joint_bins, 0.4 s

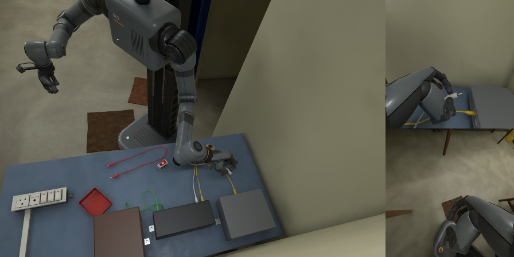R joints 12 49 -27 132 50 -110 148, 438 -192 168, 7 56 -83, -6 -82 -56, 6, tips 17 30 108, 25 62 109, 6 44 75, -13 40 67. L joints -12 7 34 106 -47 -102 132, 188 651 164, 1 64 -77, 97 -20 -15, 0, tips 17 -33 108, 25 -55 110, 6 -45 63, -14 -43 56. Torso joints 723. Base. Camera 659 653 1049, -50 -24 -83, -62 77 15

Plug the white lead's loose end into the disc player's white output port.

128 128 128 128 128 128 128 16 128 128 128 128 128 128 128 128 128 128 128 128 128 131 118 67 117 134 146 0 128 128 128 128 128 128 128 128 128 128 128 128 128 128 128 128
